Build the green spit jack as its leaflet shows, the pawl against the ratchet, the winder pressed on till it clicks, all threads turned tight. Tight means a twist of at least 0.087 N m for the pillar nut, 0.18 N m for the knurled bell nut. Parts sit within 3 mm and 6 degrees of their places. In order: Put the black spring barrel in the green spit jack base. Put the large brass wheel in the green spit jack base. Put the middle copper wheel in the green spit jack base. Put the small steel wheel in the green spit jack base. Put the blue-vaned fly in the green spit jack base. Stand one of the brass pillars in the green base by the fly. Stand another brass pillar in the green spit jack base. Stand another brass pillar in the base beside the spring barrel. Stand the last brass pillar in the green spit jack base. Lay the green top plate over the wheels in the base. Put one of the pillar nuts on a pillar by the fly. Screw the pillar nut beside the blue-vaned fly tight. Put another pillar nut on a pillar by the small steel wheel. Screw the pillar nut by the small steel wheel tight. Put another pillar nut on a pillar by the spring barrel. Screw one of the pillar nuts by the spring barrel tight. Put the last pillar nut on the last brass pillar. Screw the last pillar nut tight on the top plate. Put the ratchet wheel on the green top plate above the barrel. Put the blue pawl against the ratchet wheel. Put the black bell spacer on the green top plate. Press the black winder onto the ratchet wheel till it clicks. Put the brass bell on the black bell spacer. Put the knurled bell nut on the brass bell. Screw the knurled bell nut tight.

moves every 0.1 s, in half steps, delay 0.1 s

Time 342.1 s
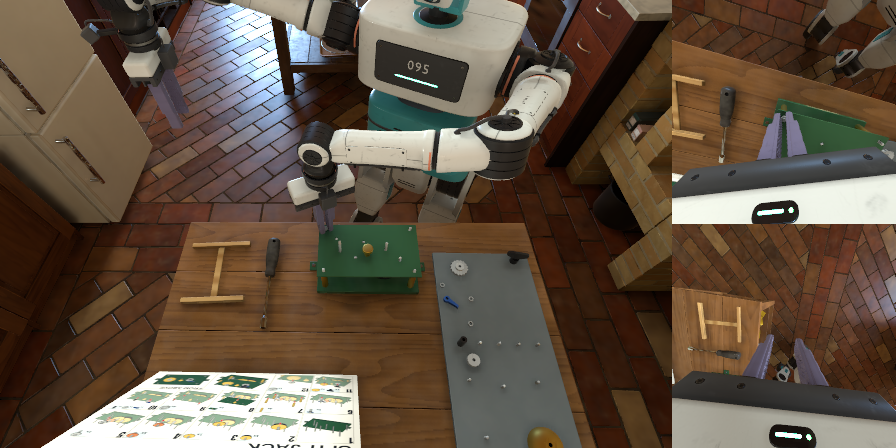C556 R408635416500600500502500600040e428593484 L489680369500600500598500518009e562605355

L500500500501604499500e500504500
L500500500500606500500
L500500500500606500500
L500500500500604500500
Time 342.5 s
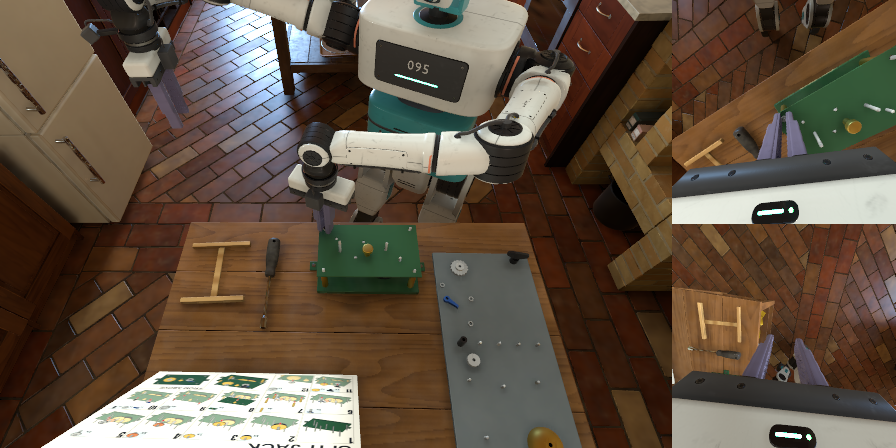C556 R408635416500600500502500600040e428593484 L489680369500600500581500441009e563606355

L500500500500604500500
L500500500500598500510
L500500500500562500509
hold
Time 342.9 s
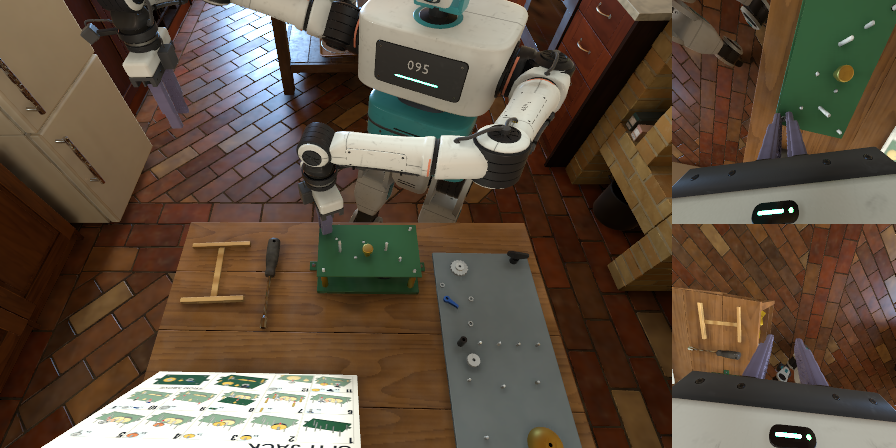C556 R408635416500600500502500600040e428593484 L489680369500600500528500404009e563608354

hold
L500500500500500500500
hold
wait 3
L500500500500454500500
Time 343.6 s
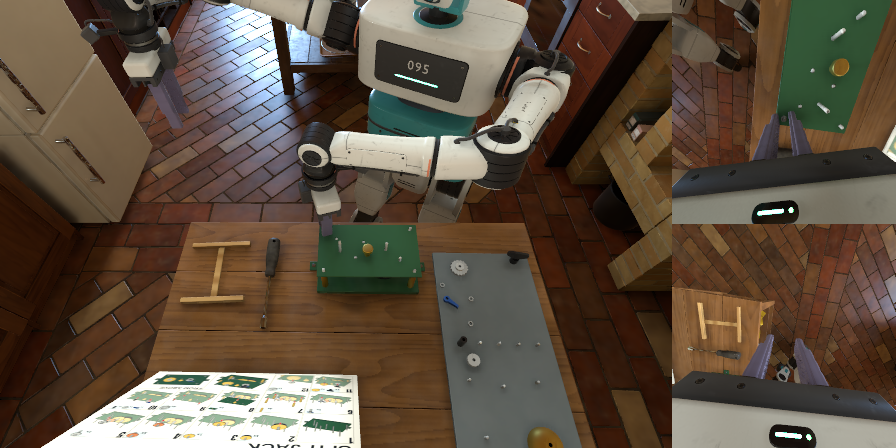C556 R408635416500600500502500600040e428593484 L489680369500600500527500404018e563608354

L500500500500410500500
L500500500500396500500
L500500500500396500500e500486503
L500500500500396500500
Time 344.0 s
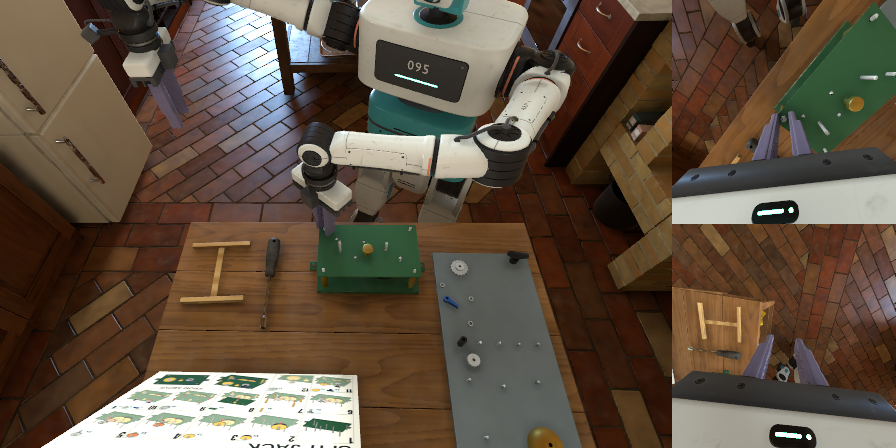C556 R408635416500600500502500600040e428593484 L489680368500600500585500447018e562606355

L500500500500394500500
L500500500500394500500
L500500500500396500500
L500500500500396500500
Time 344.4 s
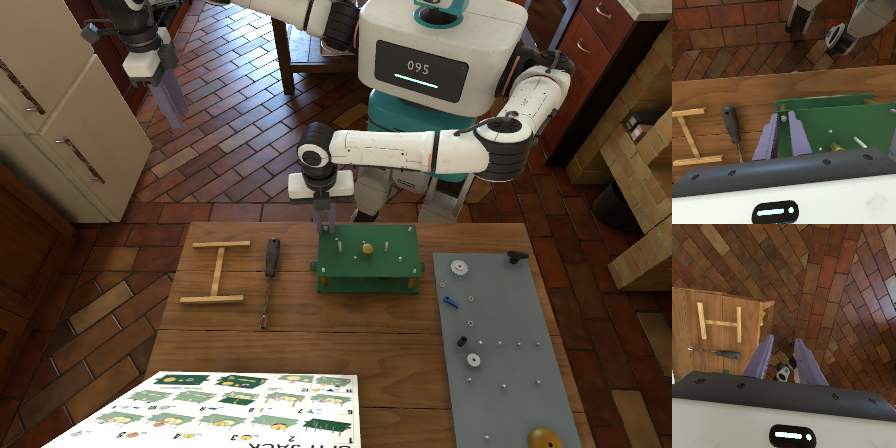C556 R408635416500600500502500600040e428593484 L489680369500600500597500524018e562604355

L500500500500394500500
L500500500500394500500e500480506
L499500501500396500500
L500498500500396500500
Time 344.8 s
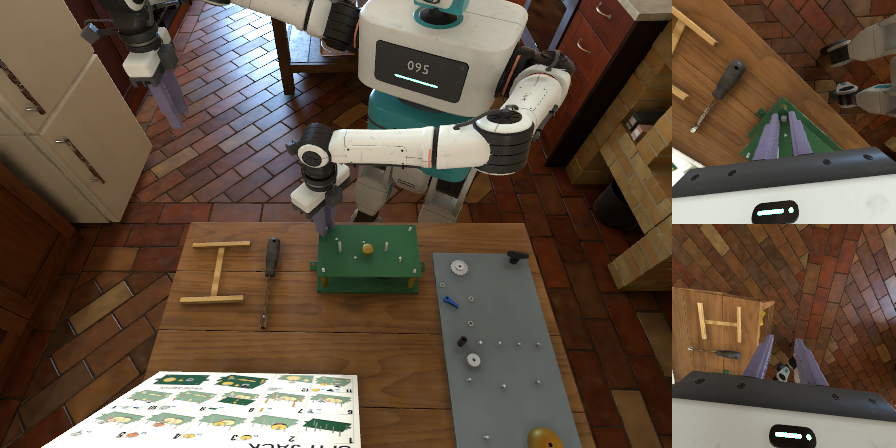C556 R408635416500600500502500600040e428593484 L489680369501600500550500587018e562601357

L500500500500396500500
L500500500500394500500
L500500500499394501500
L500500500499396501500
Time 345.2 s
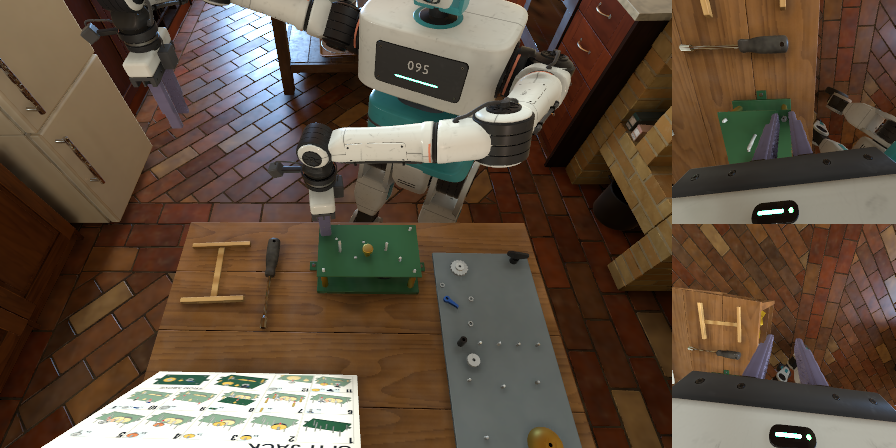C556 R408635416500600500502500600040e428593484 L489680369500600500472500596018e562598357

L500500500500396500500
L500500500501394499500
L500498500500394500500
L500500500500396500500e496476513
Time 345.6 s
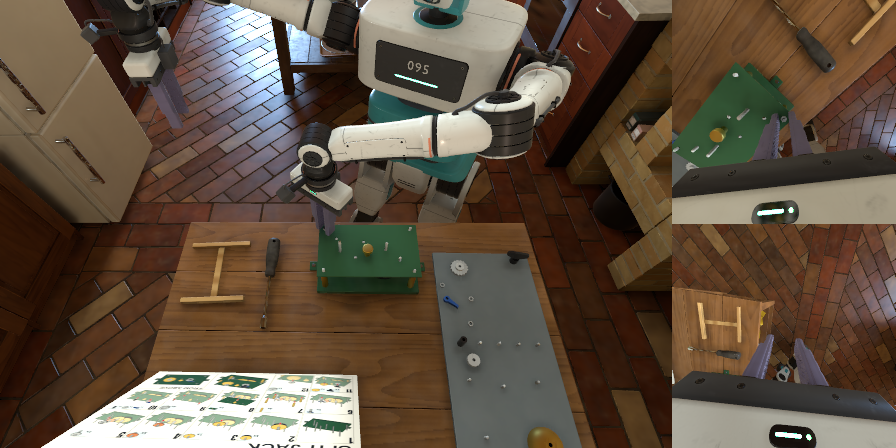C556 R408635416500600500502500600040e428593484 L489680368500600500411500546018e561595359

L500500500500396500500
L500500500500396500500
L500500500500396500500
L500500500500394500500
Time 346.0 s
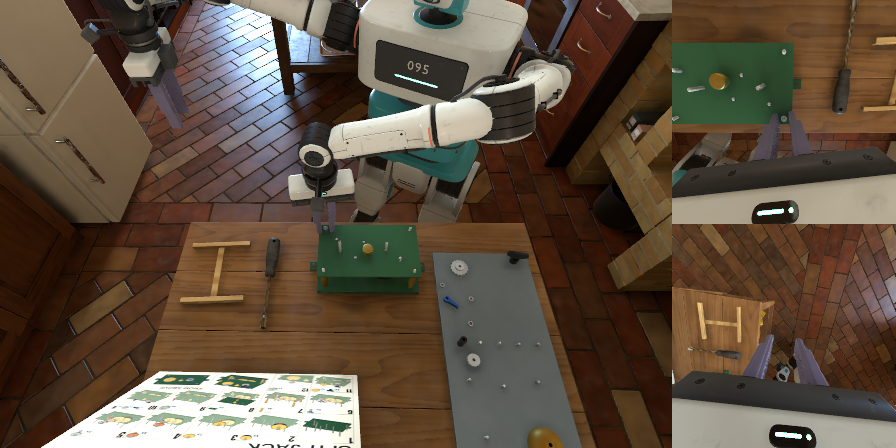C556 R408635416500600500502500600040e428593484 L489680369500600500405500468018e560590362

L500498500500402500482
L500500500500440500500
L500500500
hold
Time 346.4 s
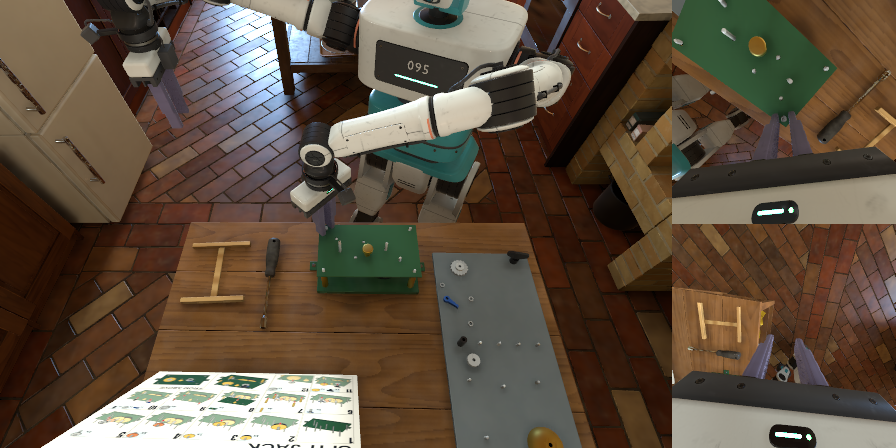C556 R408635416500600500502500600040e428593484 L489680369500600500430500428018e560588364

L500500500501508499500
L500500500500544500500
L500500500500584500500
L500500500500602500500
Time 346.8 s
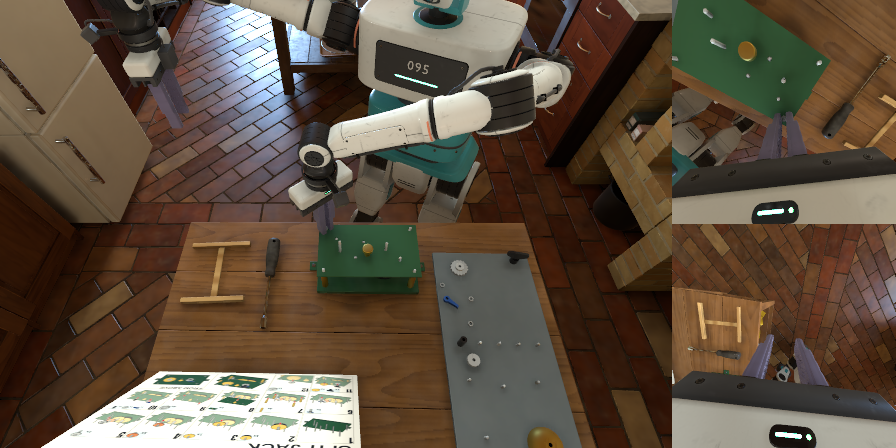C556 R408635416500600500502500600040e428593484 L489680369500600500410500456009e560590362

L500500500500604500500
L500500500500604500500
L500500500500606500500
L500500500501606501500
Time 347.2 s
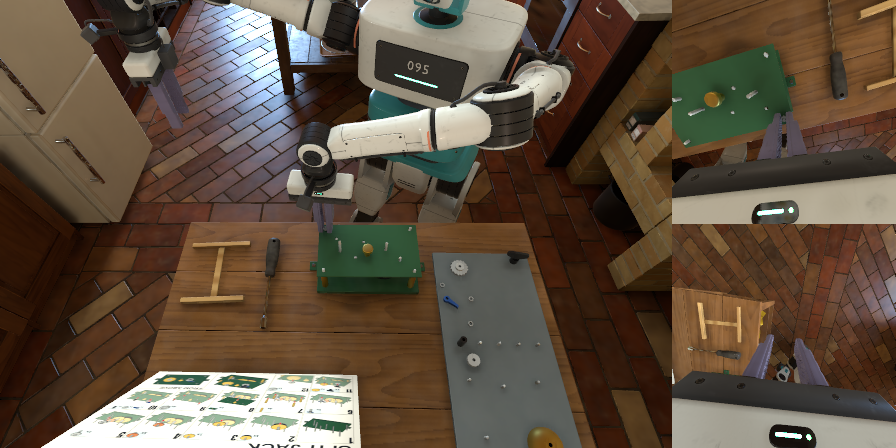C556 R408635416500600500502500600040e428593484 L489680369500600500406501534009e561594360

L500500500501604501500
L500500500500604500500
L500500500500606500500e501510496
L500500500500606500500
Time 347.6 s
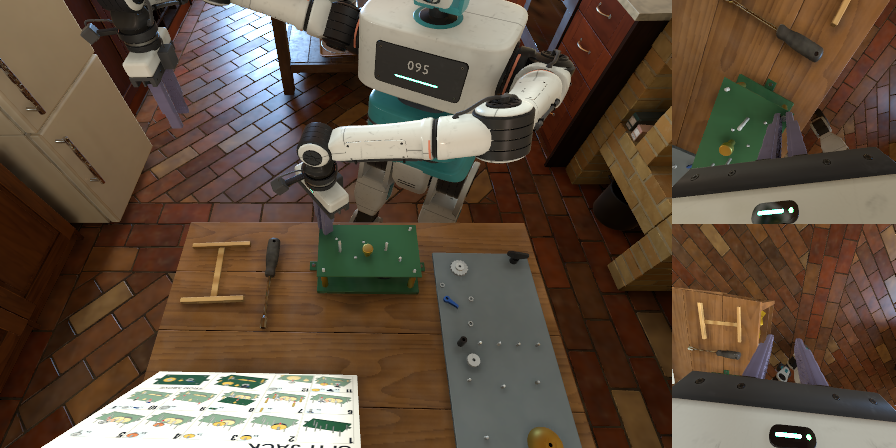C556 R408635416500600500502500600040e428593484 L489680369500600500459500591009e562598358

L500500500500604500500
L500500500500604500500
L500500500501606499500
L500500500501606499500
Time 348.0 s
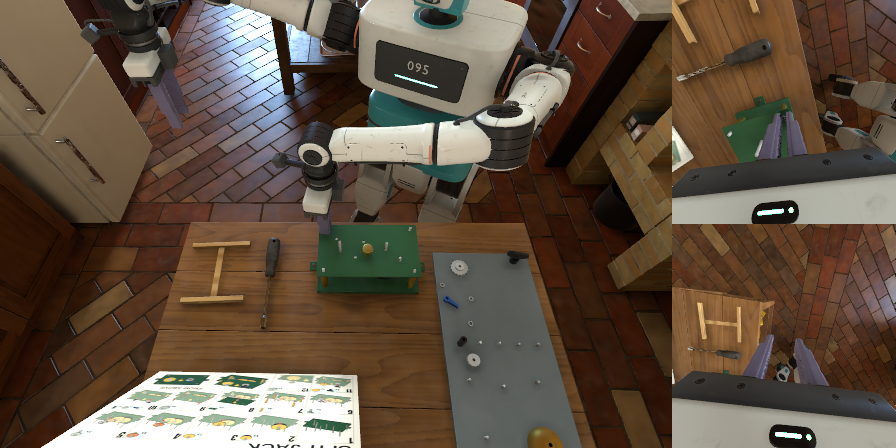C556 R408635416500600500502500600040e428593484 L489680369500600500538500593009e562601356

L500500500501604501500
L500502500501604501500
L500502500500606500500
L500502500500604500500e499506499
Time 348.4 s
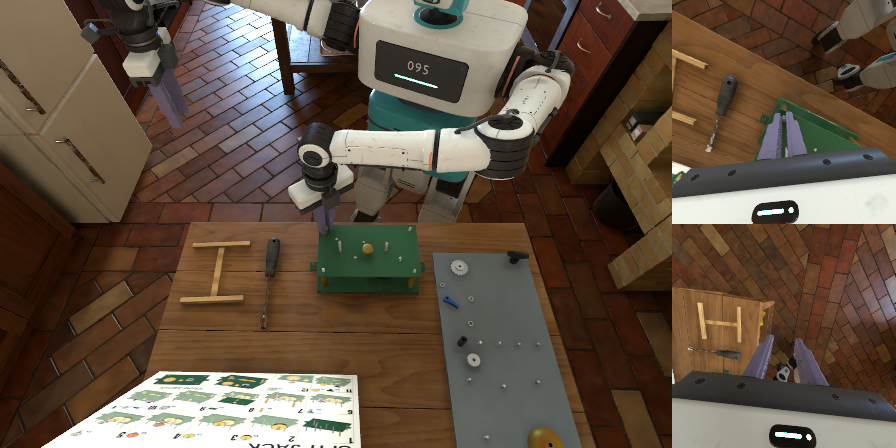C556 R408635416500600500502500600040e428593484 L489680369500600500593500537009e562605355

L500502500500604500500
L500502500500606500500
L500502500500606500500
L500502500500604500500
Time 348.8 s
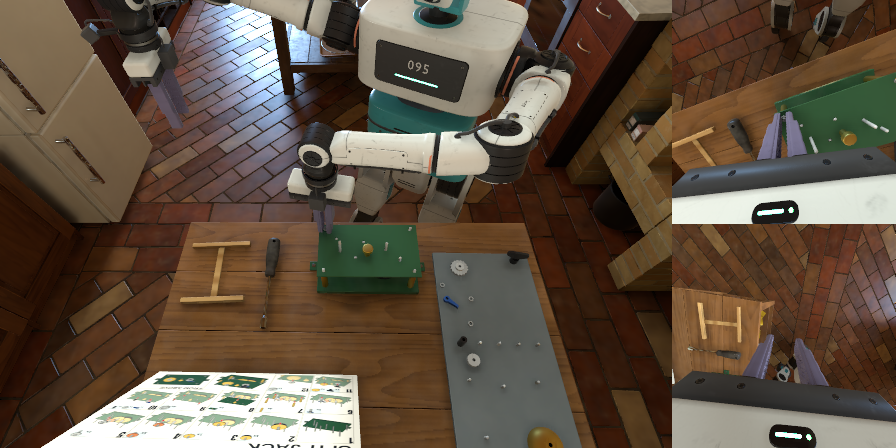C556 R408635416500600500502500600040e428593484 L489680369500600500591500458009e563606355

L500502500500604500500
L500502500500606500500
L500502500500598500510
L500502500500560500509
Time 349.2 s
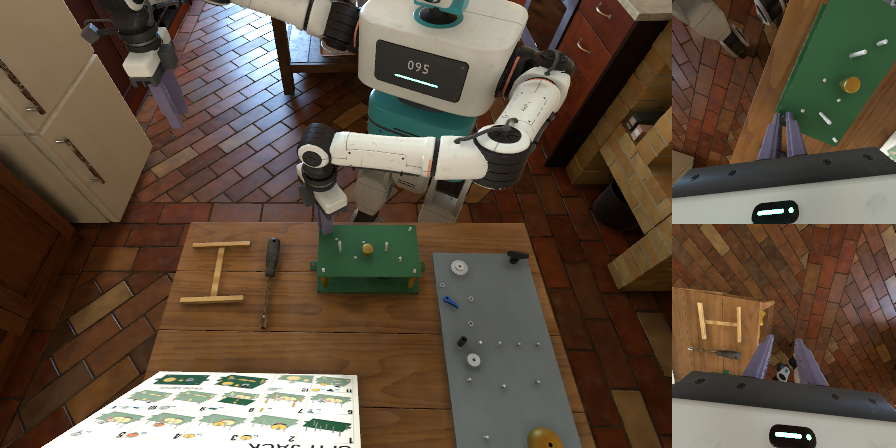C556 R408635416500600500502500600040e428593484 L489680369500600500535500406009e563609354

L500502500500520500500
hold
L500500500500500500500
hold
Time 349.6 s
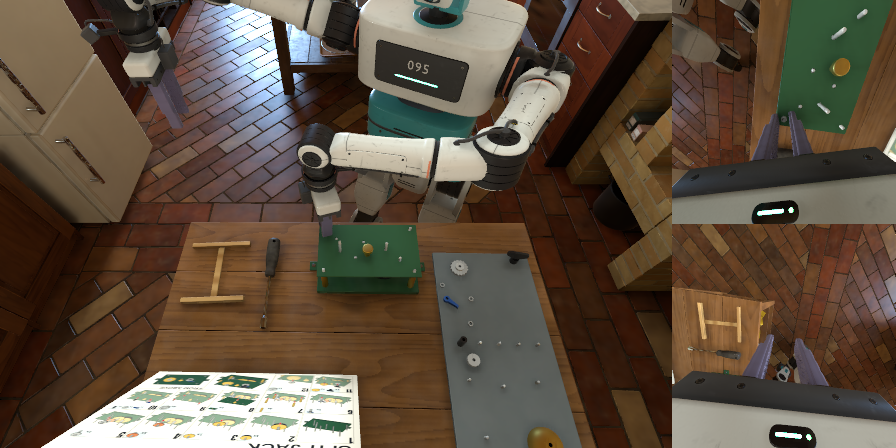C556 R408635416500600500502500600040e428593484 L489681369500600500527500404018e563609354

hold
L500500500
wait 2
L500500500500456500500
L500500500500410500500
L500498500500396500500e500484503
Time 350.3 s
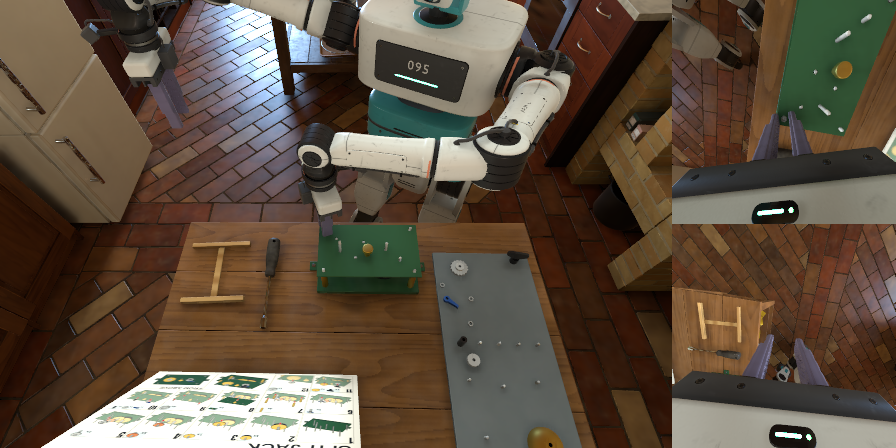C556 R408635416500600500502500600040e428593484 L489680369500600500539500408018e563609354

L500498500500396500500
L500500500500394500500
L500500500500394500500
L500500500500396500500
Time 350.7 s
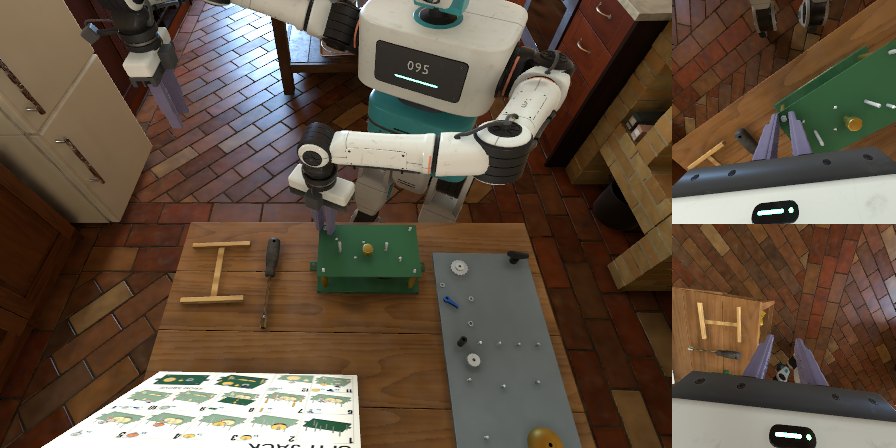C556 R408635416500600500502500600040e428593484 L489680369500600500597500474018e562606355

L500500500500396500500
L500500500500394500500
L500500500500394500500
L500500500500396500500e499484504
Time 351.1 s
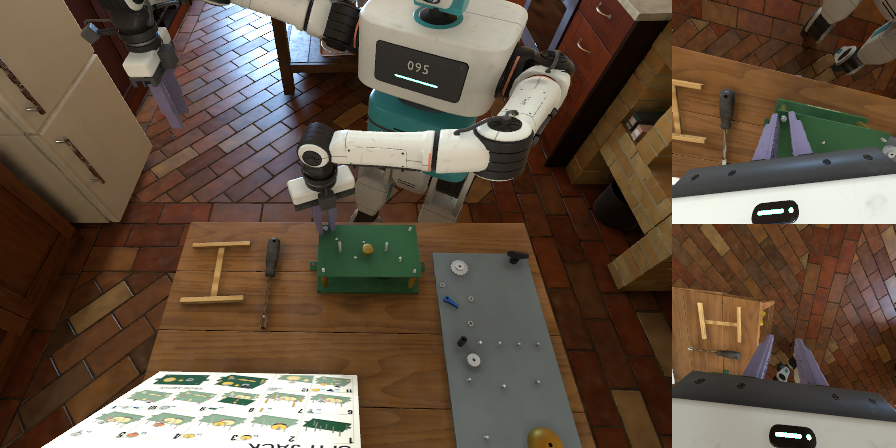C556 R408635416500600500502500600040e428593484 L489680369500600500585500552018e562604356

L500500500500396500500
L500500500500394500500
L499500501500394500500
L499500501500396500500
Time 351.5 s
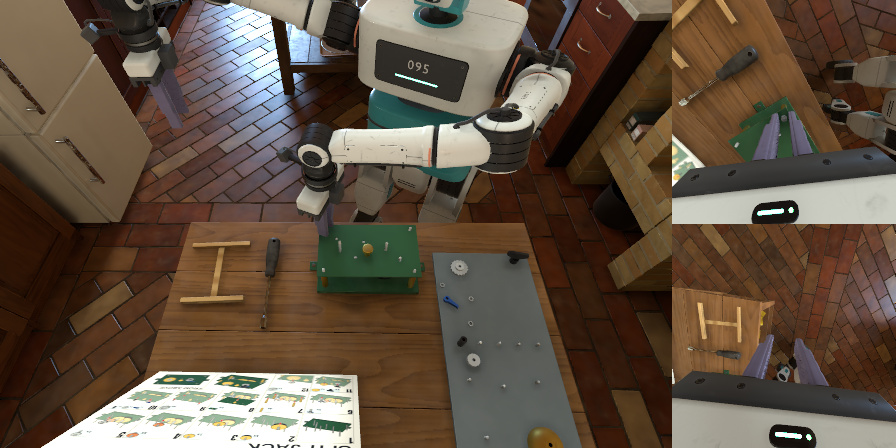C556 R408635416500600500502500600040e428593484 L489680369500600500522500598018e562601357

L500500500500396500500
L501500499500396500500e500478508
L500500500500396500500
L500498500500394500500
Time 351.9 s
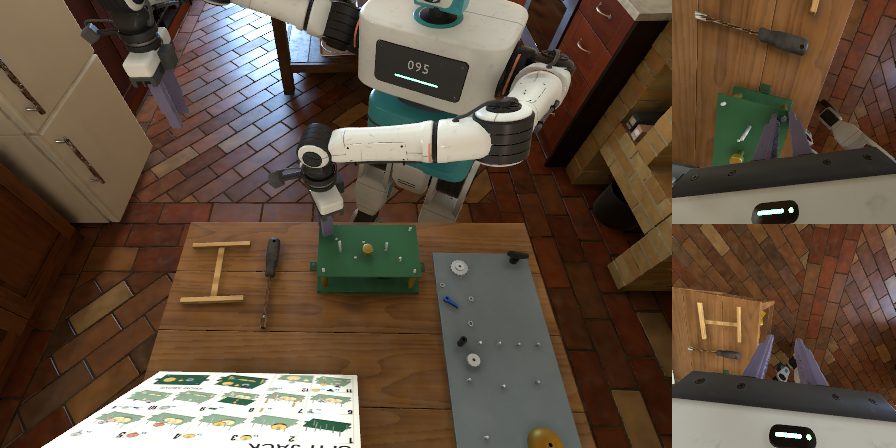C556 R408636416500600500502500600040e428593484 L489680368500600500445500584018e561597358

L500498500500394500500
L500500500499396499500
L500500500499396499500
L500500500500396500500
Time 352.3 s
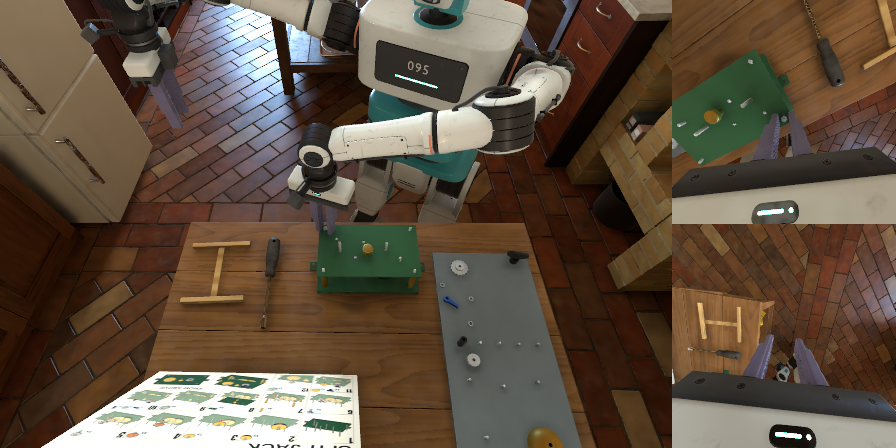C556 R408635416500600500502500600040e428593484 L489680369500600500402500518018e561593360

L500500500500394500500
L500500500500394500500
L500500500500402500482
L500500500500440500500
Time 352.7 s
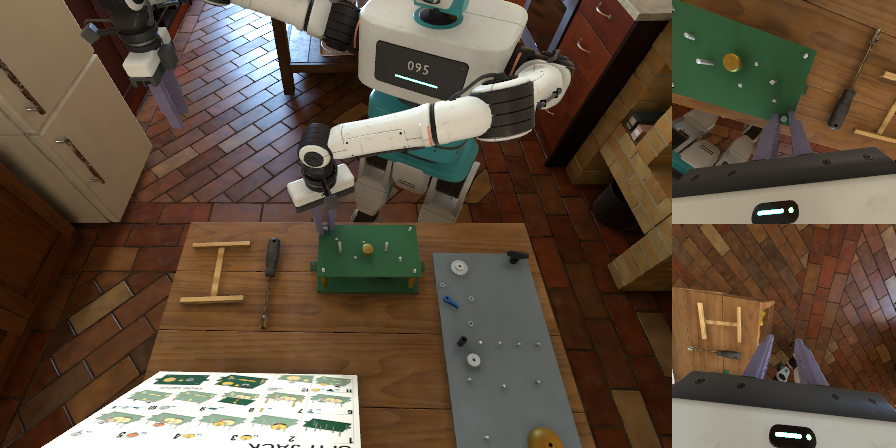C556 R408635416500600500502500600040e428593484 L489680368500600500419500442018e560589363

hold
hold
L500500500500508500500
L500500500500544500500
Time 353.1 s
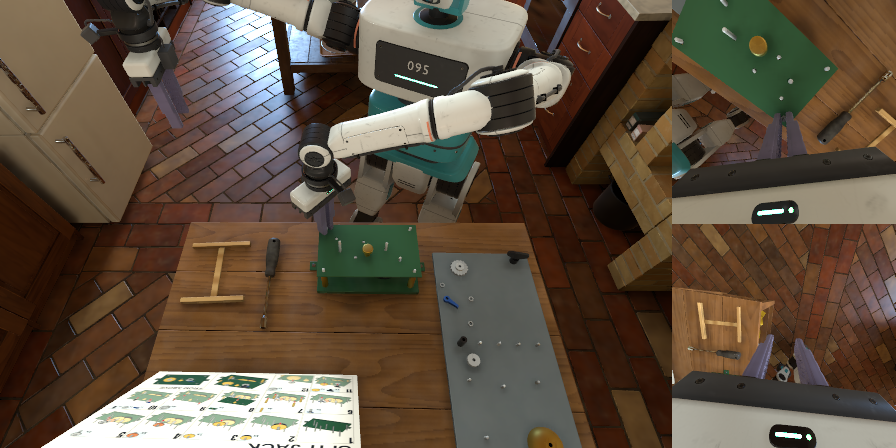C556 R408635416500600500502500600040e428593484 L489680369500600500429500429009e560589363

L500500500500584500500
L500500500500602500500
L500500500500604500500
L500500500500606500500
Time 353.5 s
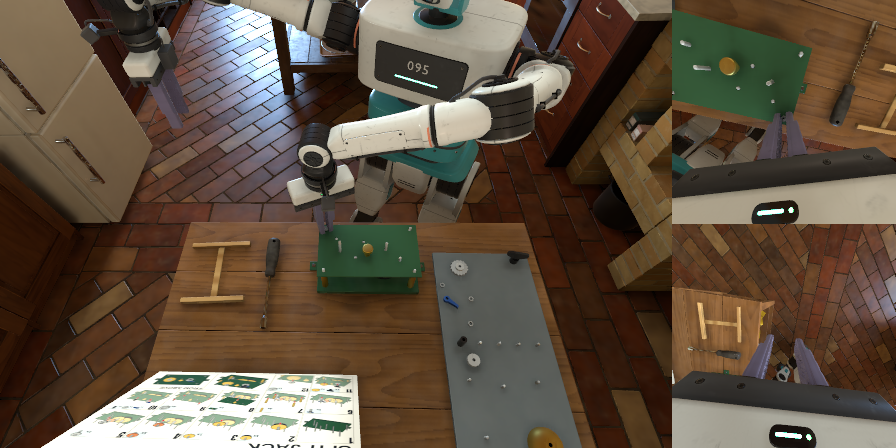C556 R408635416500600500502500600040e428593484 L489680369500600500401500484009e561593360

L500500500501606501500e504512490
L500500500501604501500
L500500500500604500500
L500500500500606500500
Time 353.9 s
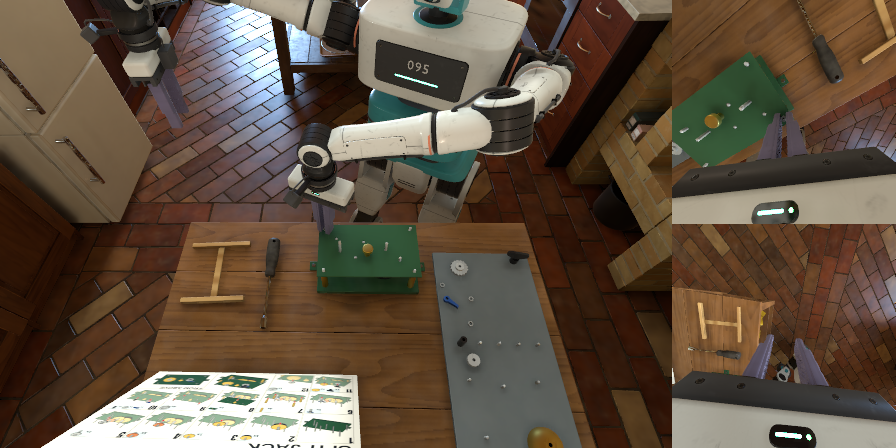C556 R408635416500600500502500600040e428593484 L489680369500600500420500560009e561596358

L500500500501606501500
L500500500501604501500
L500500500500604500500
L500500500500604500500
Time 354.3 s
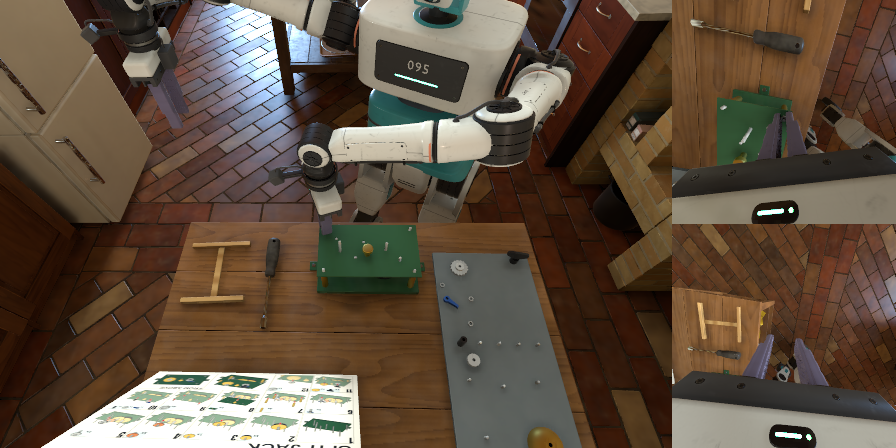C556 R408635416500600500502500600040e428593484 L489680369500600500488500599009e562600357

L500500500500604500500
L500500500500606500500
L500502500500606500500
L500502500500604500500
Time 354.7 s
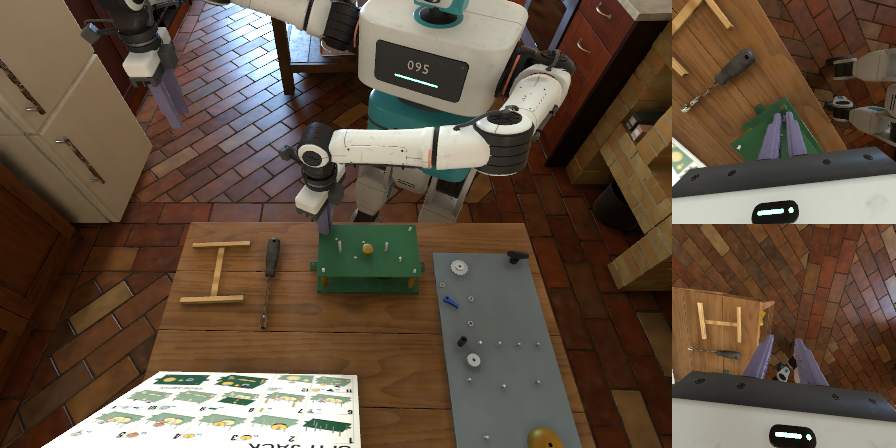C556 R408635416500600500502500600040e428593484 L489680369500600500564500577009e562603356

L500502500500604500500e501504499
L500502500500606500500
L500502500500606500500
L500502500500604500500
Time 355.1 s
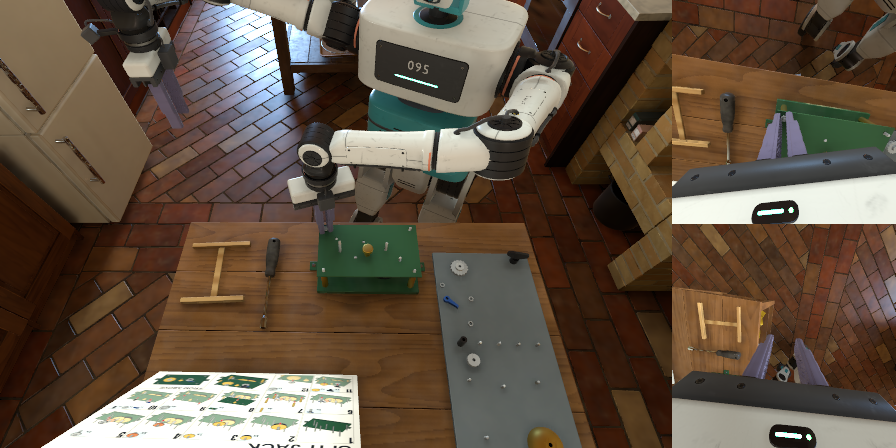C556 R408635416500600500502500600040e428593484 L489680369500600500600500507009e562605355

L500502500500604500500
L500502500500606500500
L500502500500606500500
L500502500500604500500
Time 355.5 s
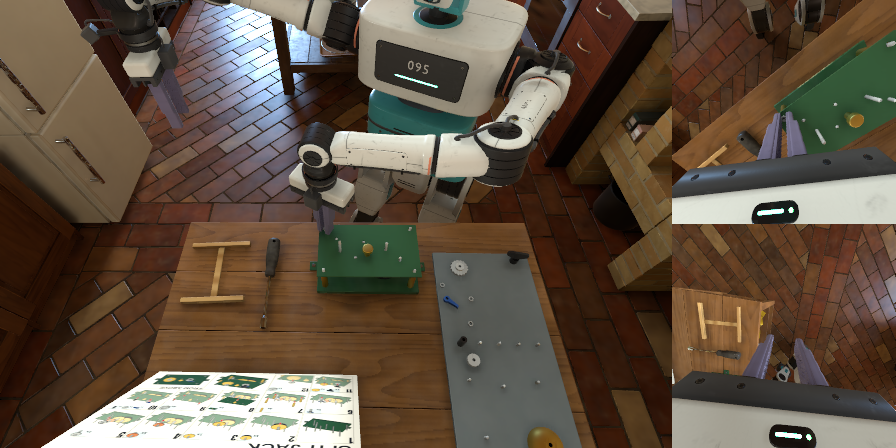C556 R408635416500600500502500600040e428593484 L489680369500600500574500433009e563608354

L500502500500598500510
L500502500500560500509
L500502500500520500500
hold
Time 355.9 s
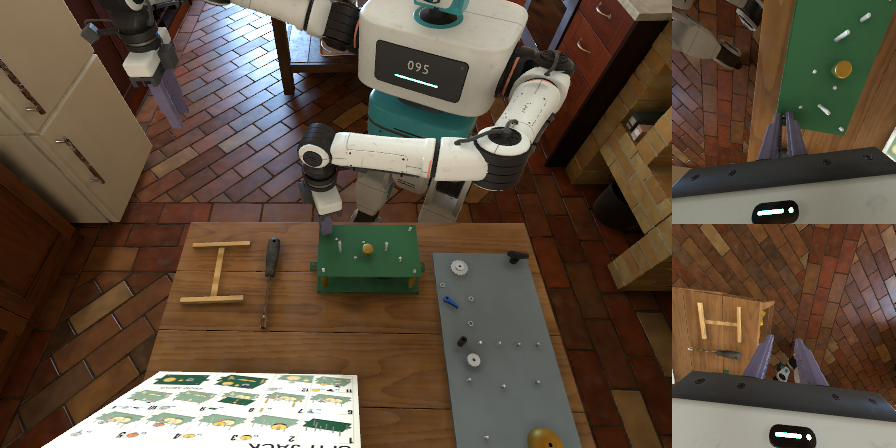C556 R408635416500600500502500600040e428593484 L489680369500600500528500404009e563609354

L500500500
hold
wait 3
L500500500500456500500
L500498500500412500500
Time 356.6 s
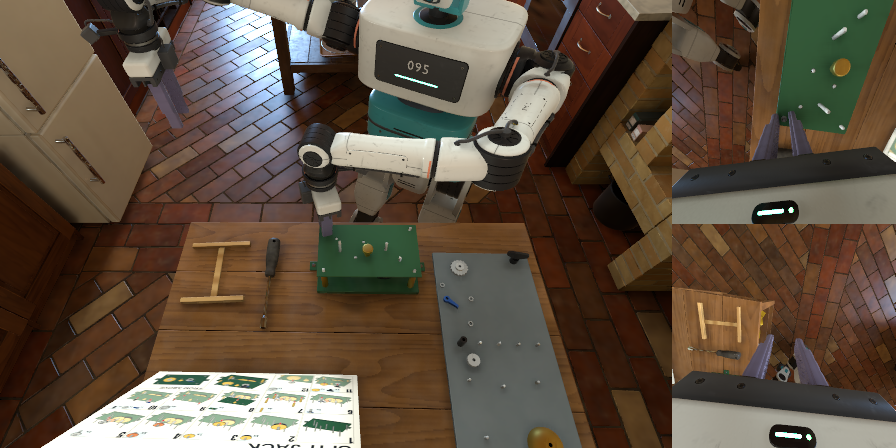C556 R408635416500600500502500600040e428593484 L489681369500600500531500405018e563609354

L500498500500396500500e500484503
L500500500501394499500
L500500500501396499500
L500500500500396500500
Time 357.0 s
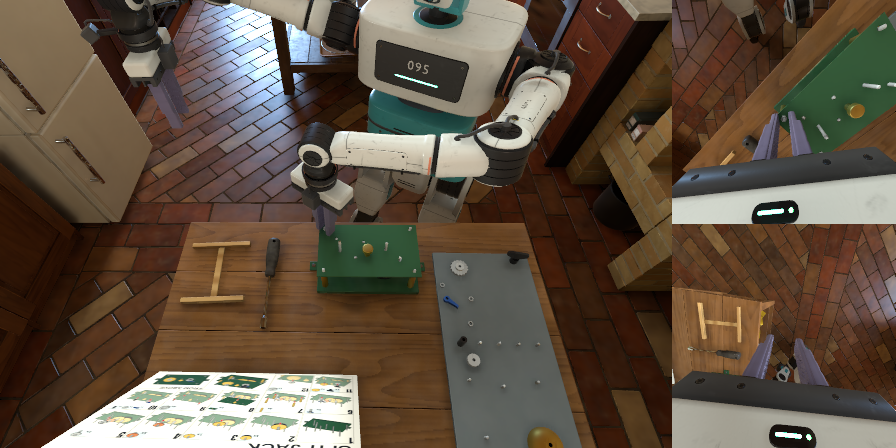C556 R408635416500600500502500600040e428593484 L489680369500600500589500455018e562606355

L500500500500394500500
L500500500500394500500
L499500499500396500500
L500500500500396500500
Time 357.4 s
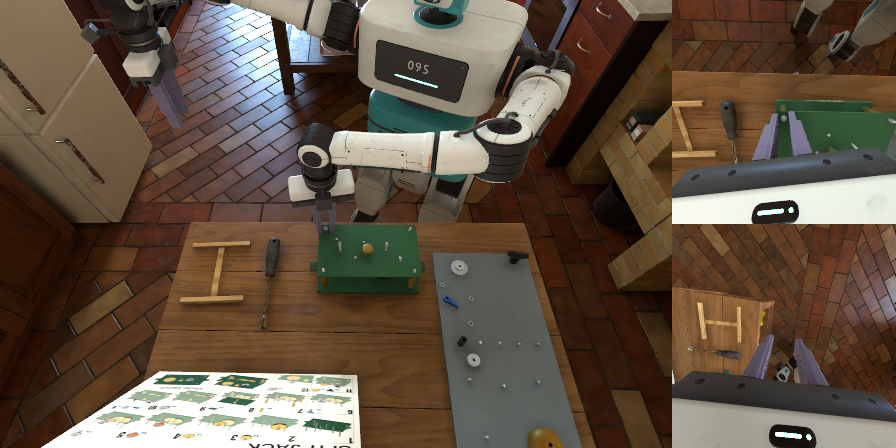C556 R408635416500600500502500600040e428593484 L489680368500600500594500533018e562605355

L500500500500394500500e497482506
L500500500500394500500
L500500500500396500500
L501500501500396500500
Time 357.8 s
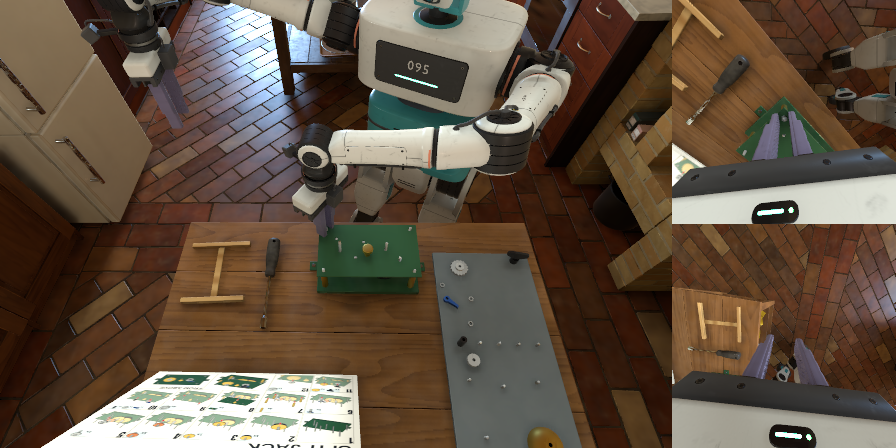C556 R408635416500600500502500600040e428593484 L489680368500600500541500591018e562601356

L500500500500396500500
L499500501500396500500
L500500500500394500500
L500500500500394500500
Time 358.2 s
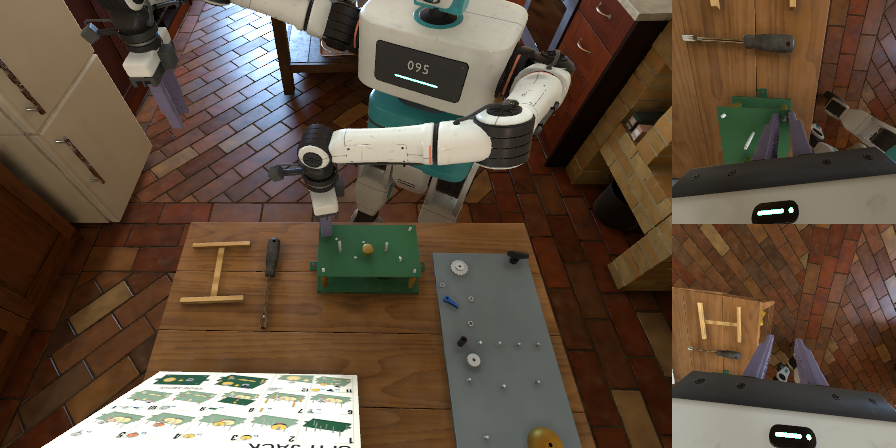C556 R408635416500600500502500600040e428593484 L489681369500600500463500593018e562599357

L500498500499396499500
L500500500499396499500e496478513
L499500499500394500500
L500500500500394500500
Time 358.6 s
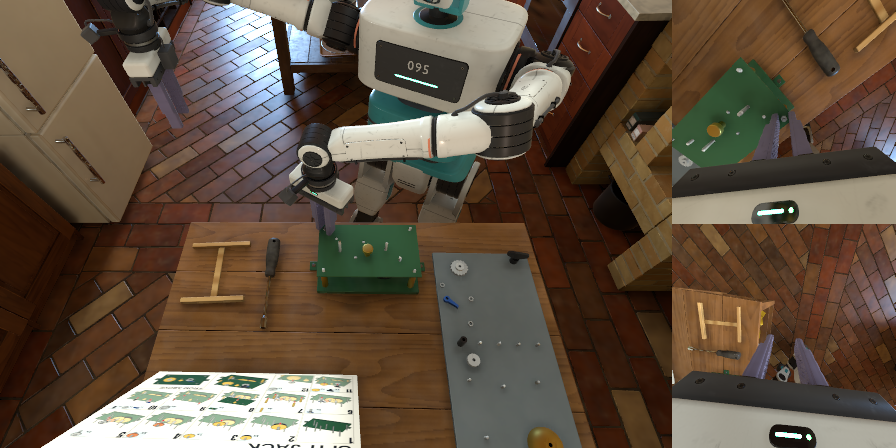C556 R408636416500600500502500600040e428593484 L489681368500600500407500538018e561595359

L500500500500396500500
L501500501500396500500
L500500500500394500500
L500500500500402500482
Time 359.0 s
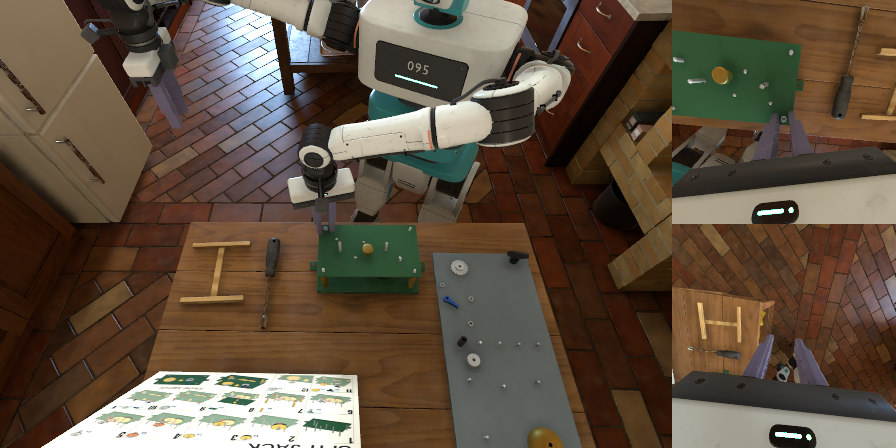C556 R408635416500600500502500600040e428593484 L489681369500600500409500459018e560591362

L500498500500440500500
hold
hold
L500500500500508500500
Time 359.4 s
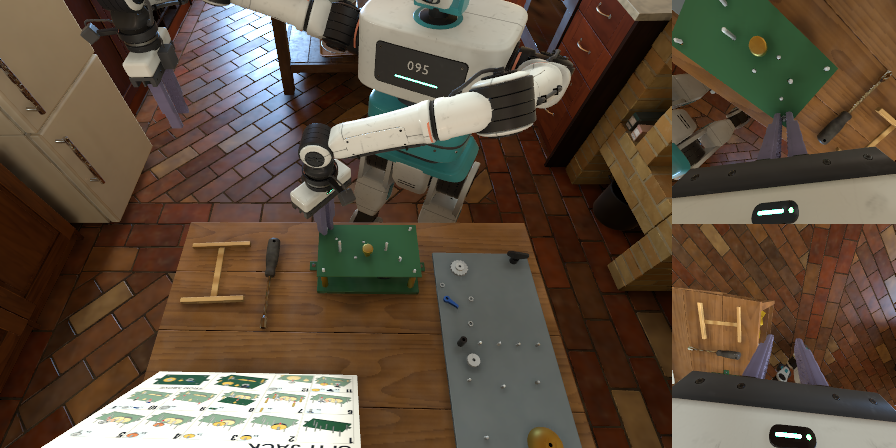C556 R408635416500600500502500600040e428593484 L489680369500600500430500429009e560589363

L500500500500544500500
L500500500500582500500
L500500500500598500500
L500500500500602500500
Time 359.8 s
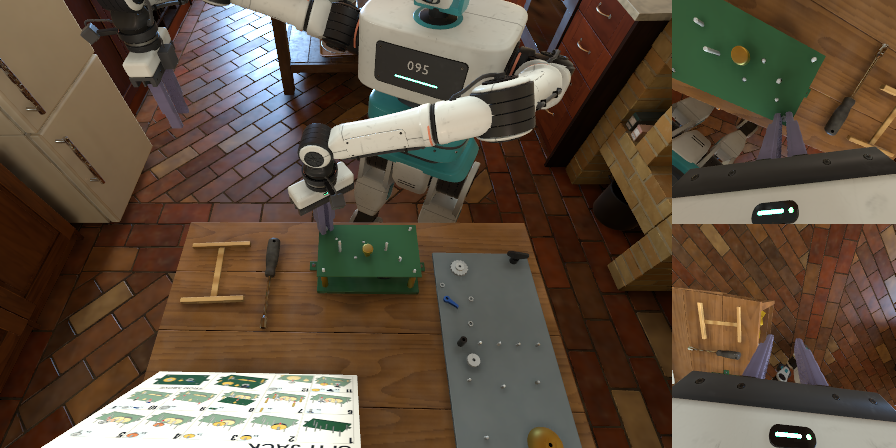C556 R408635416500600500502500600040e428593484 L489680369500600500407500464009e561592361

L500500500500602500500
L500500500500602500500
L500500500500602500500e502512493
L500502500500602500500
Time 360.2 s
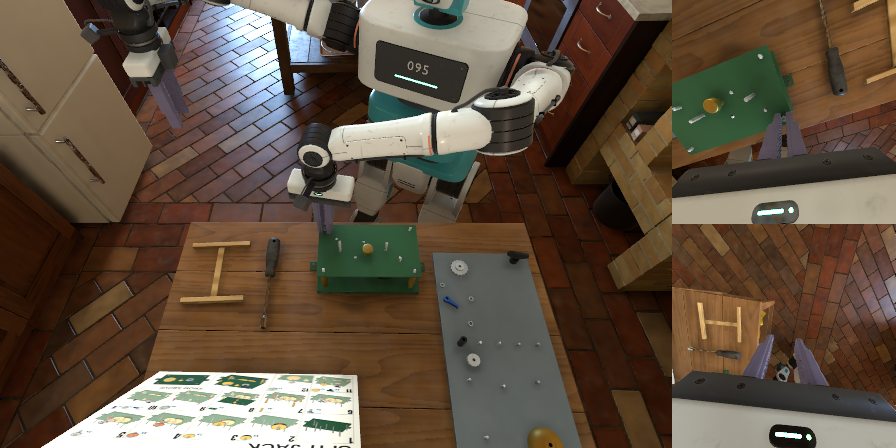C556 R408635416500600500502500600040e428593484 L489680369500600500409500541009e561596359

L500502500500602500500
L500502500500602500500
L500502500500602500500
L500502500500604500500
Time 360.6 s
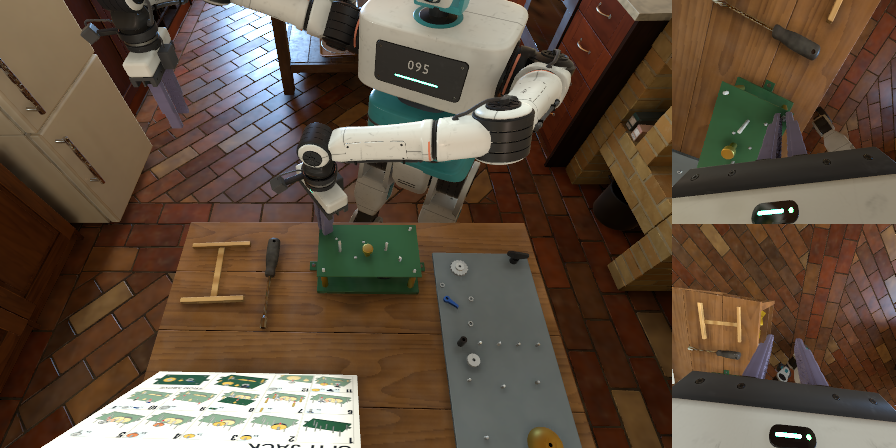C556 R408635416500600500502500600040e428593484 L489680369500600500464500593009e562599357

L500502500500604500500
L500502500500602500500
L500502500501602499500
L500502500501602499500
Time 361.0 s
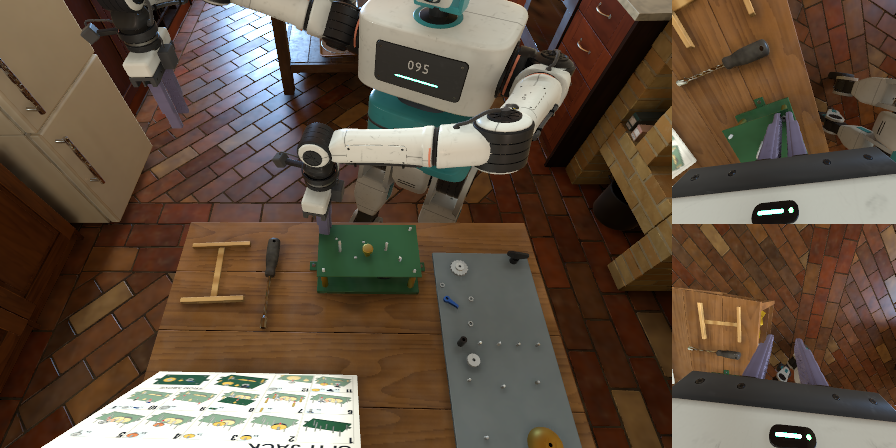C556 R408635416500600500502500600040e428593484 L489680369500600499532501595009e562602356

L500502500500602500500e501504499
L500502500500602500500
L500502500500602500500
L500502500500604500500
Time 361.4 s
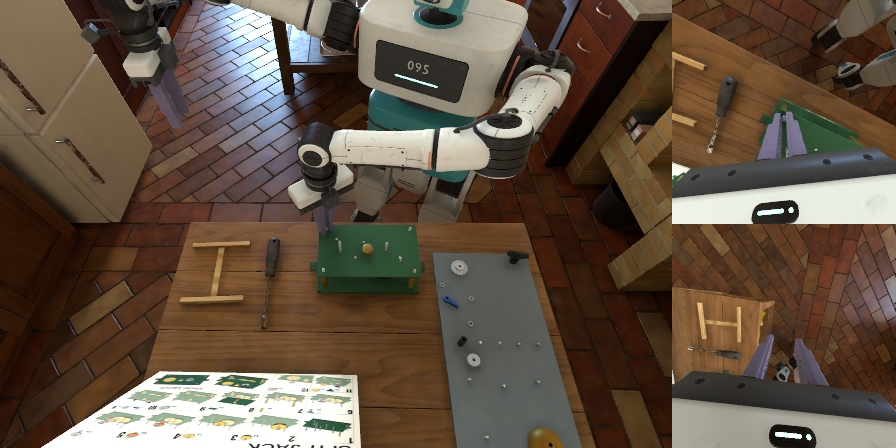C556 R408635416500600500502500600040e428593484 L489681369500600500593500536009e562605355

L500502500500604500500
L500502500501596499500
L500502500500560500500
L500502500500522500500
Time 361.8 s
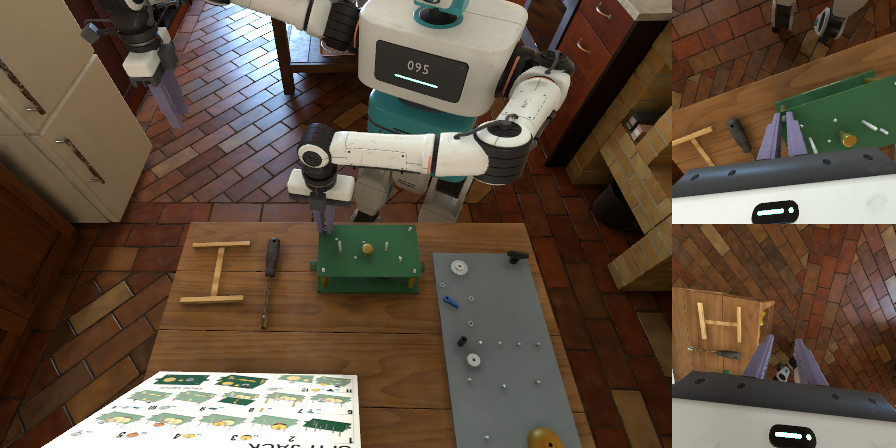C556 R408635416500600500502500600040e428593484 L489681369500600500594500466010e563607355

hold
hold
L500502500500500500510
L500502500500500500508
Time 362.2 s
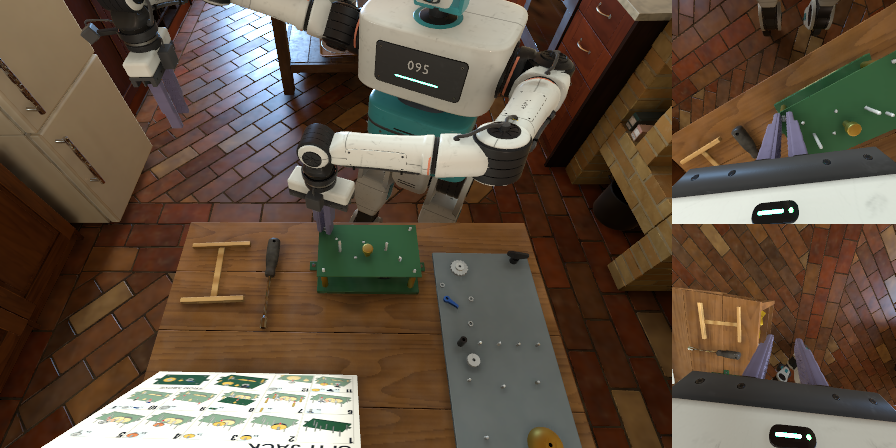C556 R408635416500600500502500600040e428593484 L489681369500600500593500462010e562607355

hold
hold
L500498500
L500490500
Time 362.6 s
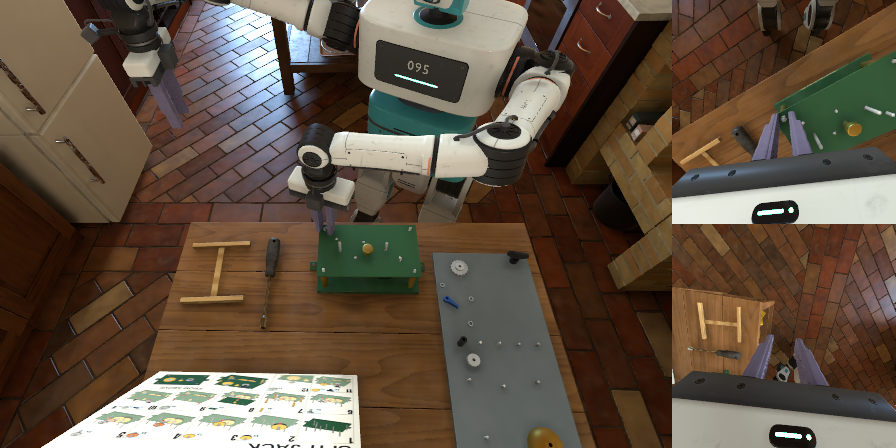C556 R408635416500600500502500600040e428593484 L489681368500600500593500462018e562607355

L500474500
L506452497500498500500
L516436493500494500500
L540436484500484500500
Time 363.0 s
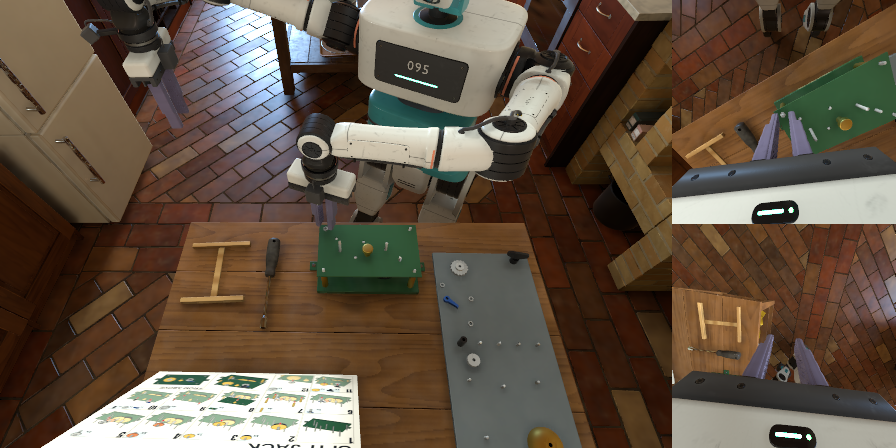C556 R408635416500600500502500600040e428593484 L490671368500600500593500464018e564602354

L563448473500474500503
L578474466500468500500
L585500464501466499500e581488469
L587514463501464499500
